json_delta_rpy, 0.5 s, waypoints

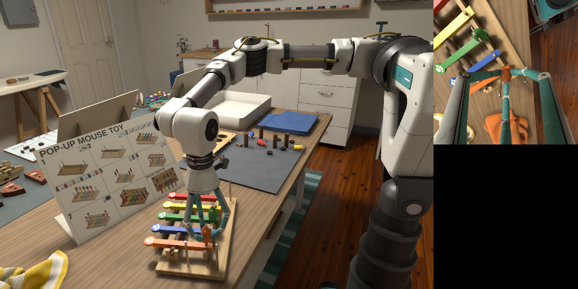R 488 171 98, 0 1 -100, -53 85 1, 19, tips 0 -15 198, 14 9 198, -12 8 198. Base. Camera 313 690 612, 23 -87 -44, -97 -23 -4

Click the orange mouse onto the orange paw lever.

{"arm": {"position": {"x": 1.0, "y": -0.2, "z": -3.9}, "rotation": {"roll": 0.3, "pitch": -0.3, "yaw": -0.1}, "grip": 0.15, "thumb": {"thumb_x": 0.0, "thumb_y": 25.0, "thumb_z": -10.0}, "index": {"index_x": -35.0, "index_y": -22.0, "index_z": -19.0}, "middle": {"middle_x": 34.0, "middle_y": -21.0, "middle_z": -18.0}}, "base": {"forward": 0.0, "left": 0.7, "turn_left": 0.0}}
